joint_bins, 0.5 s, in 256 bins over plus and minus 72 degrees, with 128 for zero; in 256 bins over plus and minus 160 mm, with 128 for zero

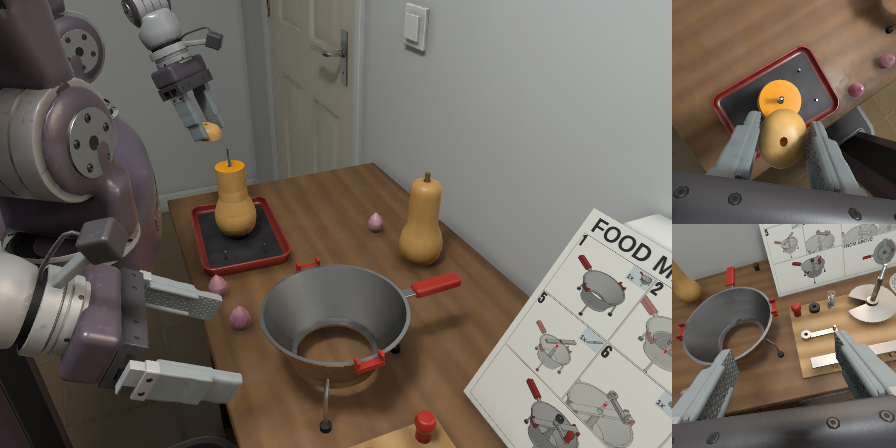R joints 124 6 49 137 65 51 -10, 166 -313 234, 84 -2 -55, -5 -100 -5, 94. L joints 36 -6 30 143 69 24 34, 266 233 236, 29 -26 -92, -69 -72 -1, 46. Torso joints 763. Base. Camera 138 -673 574, 33 78 -52, 92 -39 0

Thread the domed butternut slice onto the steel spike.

128 128 128 128 128 128 128 255 111 130 132 121 140 124 133 120 128 128 128 128
